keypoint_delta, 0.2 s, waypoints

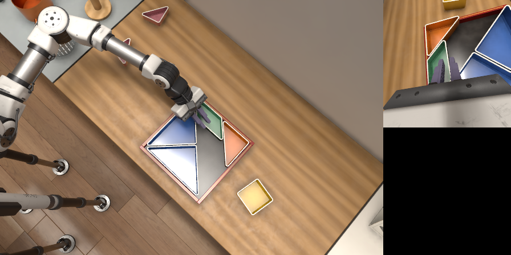R 40 1080 274, 54 69 -49, -67 0 -74, 14. Base. Camera 1149, 0 97 23, 100 0 0

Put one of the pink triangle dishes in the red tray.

R481478521511500523518500517 B500500500
